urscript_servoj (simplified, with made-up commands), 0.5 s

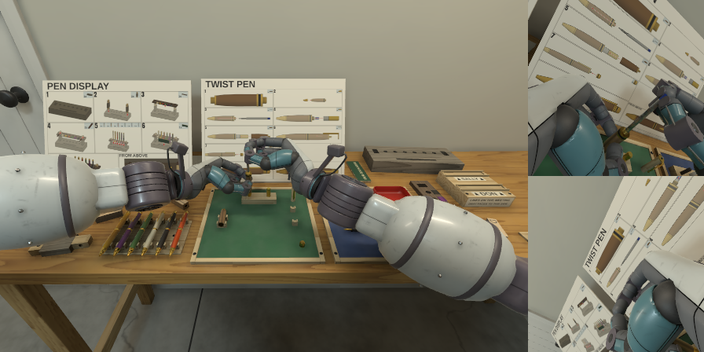R joints 90 43 -62 112 3 -18 156, 805 47 154, 16 98 8, 99 -15 -4, 0, tips 24 48 133, 28 67 135, 9 55 79. L joints 124 53 -101 110 36 -16 131, 809 34 55, 8 -91 -40, -99 -13 10, 3, tips 24 -41 133, 27 -71 135, 9 -56 79. Torso joints 275. Base. Head 0 32. Camera 269 0 419, 84 0 -53, 0 -100 0
right: servoj([1.5767, 0.7474, -1.0778, 1.9543, 0.0585, -0.3225, 2.7220])
right: rq_move(255)
right: set_thumb([0.024, 0.048, 0.133])
right: set_index([0.028, 0.067, 0.135])
right: set_middle([0.009, 0.055, 0.079])
left: servoj([2.1575, 0.9302, -1.7674, 1.9213, 0.6370, -0.2805, 2.2853])
left: rq_move(250)
left: set_thumb([0.024, -0.041, 0.133])
left: set_index([0.027, -0.071, 0.135])
left: set_middle([0.009, -0.056, 0.079])
set_torso([0.275])
set_base([0.000, 0.000, 0.0000])
set_head([0.0035, 0.5643])

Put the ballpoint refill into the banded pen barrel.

right: servoj([1.8174, 0.8147, -1.3092, 1.9784, 0.2966, -0.4327, 2.5104])
right: set_thumb([0.025, 0.050, 0.132])
right: set_index([0.029, 0.064, 0.134])
right: set_middle([0.009, 0.056, 0.082])
left: servoj([2.1583, 0.9302, -1.7682, 1.9213, 0.6381, -0.2804, 2.2851])
left: rq_move(255)
left: set_thumb([0.025, -0.045, 0.132])
left: set_index([0.028, -0.067, 0.133])
left: set_middle([0.009, -0.056, 0.080])
set_base([0.000, 0.000, -0.0002])
set_head([0.0031, 0.5654])
